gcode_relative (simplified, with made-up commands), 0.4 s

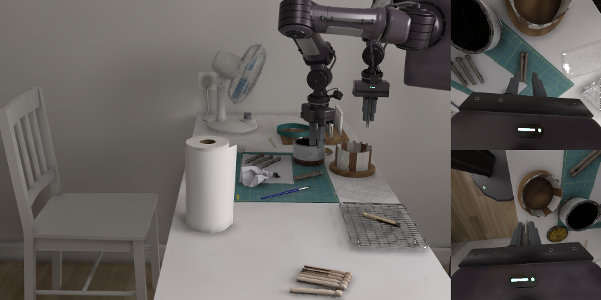R 291 -47 173, 1 0 -100, 83 56 0, 12. L 373 153 117, 0 0 -100, -94 35 0, 25. Base. Camera -503 1811 687, 57 -76 -31, -80 -60 0

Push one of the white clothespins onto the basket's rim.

T1 G91 G1 X-28.1 Y29.3 Z-0.4 A0.2 B0.3 C-3.2 S0.0
T2 G91 G1 X-0.1 Y1.0 Z-0.1
